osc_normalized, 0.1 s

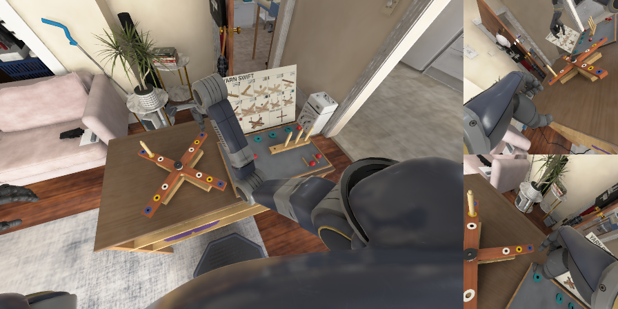R 547 -42 239, 1 2 -100, 99 17 1, 16, tips 15 25 124, 15 69 126, 7 43 74, -10 40 66, -21 40 60. L 382 473 244, 26 -31 -91, -58 70 -41, 56, tips 15 -11 125, 21 -82 126, 4 -82 125, -13 -83 122, -27 -84 109. Base. Head -19 56. Camera 100 -20 670, 53 -18 -83, -32 -95 0

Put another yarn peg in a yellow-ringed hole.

[-0.033, -0.169, -0.022, 0.000, 0.000, 0.000, 0.67, 0.000, 0.000, 0.000, 0.000, 0.000, 0.000, 0.000, 0.000, 0.000, 0.000, 0.000, 0.000, 0.000, 0.000, 0.000, 0.000, 0.000, 0.000, 0.000, 0.000, 0.000, -0.17, 0.000, 0.000, 0.000, 0.000, 0.000, 0.000, 0.000, 0.000, 0.000, 0.000, 0.000, 0.000, 0.000, 0.000, 0.000, 0.000, 0.000, 0.000, 0.000, 0.000]
